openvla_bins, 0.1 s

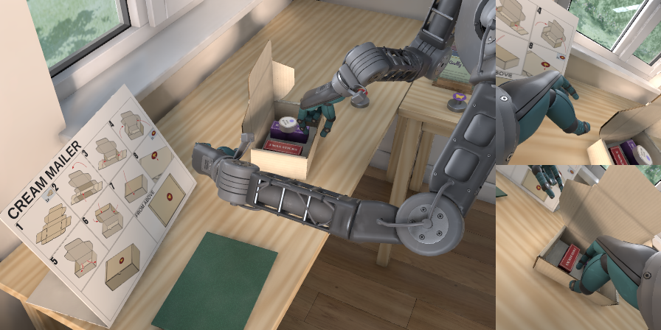R 166 -85 1280, 3 76 65, -96 -17 24, 16, tips 15 25 124, 15 68 125, 6 43 75, -10 40 66. L -61 -37 1188, 28 -18 94, 95 17 -25, 36, tips 15 -12 124, 15 -82 125, 7 -43 74, -10 -41 66. Base. Camera 873, -2 -75 -66

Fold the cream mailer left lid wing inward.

128 128 128 128 128 128 42 128 128 128 128 128 128 128 128 128 128 128 128 128 128 128 128 128 128 97 128 128 128 128 128 128 128 128 128 128 128 128 128 128 128
